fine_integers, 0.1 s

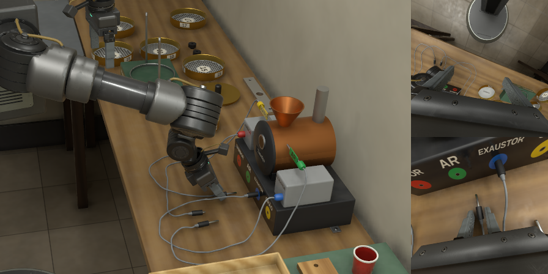R 568 -246 16, 53 -11 -84, -20 -98 0, 25. L 315 -32 379, 0 0 -100, 0 100 0, 110. Camera -157 -1553 1159, 38 75 -54, 90 -43 5
56814,-24606,1613,29436,-2989,8706,2500,31515,-3245,37913,12,-31411,-14,11000

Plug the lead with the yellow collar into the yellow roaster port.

56811,-24599,1618,29439,-2985,8711,178,31525,-3242,37913,11,-31412,-12,11000
